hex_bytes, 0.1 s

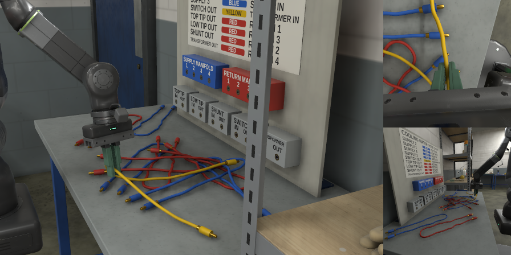R -183 436 976, 12 98 -13, -76 0 -65, 7. Base. Camera 498, 0 31 95, 100 -1 0

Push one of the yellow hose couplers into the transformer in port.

7B380585F7FF7FD80DEE7800800800
